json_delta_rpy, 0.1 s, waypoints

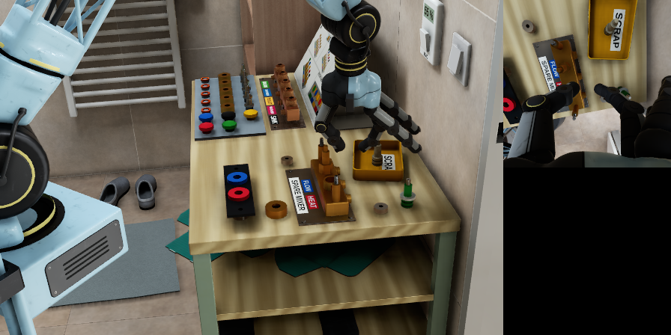R 703 -229 125, 19 7 -98, 43 -90 2, 26, tips 0 -26 176, 30 125 157, 0 23 178, -30 125 157. Camera -374 -780 724, 70 53 -47, 58 -82 -6

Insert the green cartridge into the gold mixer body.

{"arm": {"position": {"x": 1.9, "y": -72.1, "z": 0.0}, "rotation": {"roll": 3.0, "pitch": -4.9, "yaw": -42.8}, "thumb": {"thumb_x": 0.0, "thumb_y": 0.3, "thumb_z": -0.1}, "index": {"index_x": 0.0, "index_y": -0.4, "index_z": 0.4}, "middle": {"middle_x": 0.0, "middle_y": 1.2, "middle_z": 0.0}, "ring": {"ring_x": 0.0, "ring_y": -0.8, "ring_z": 0.9}}}
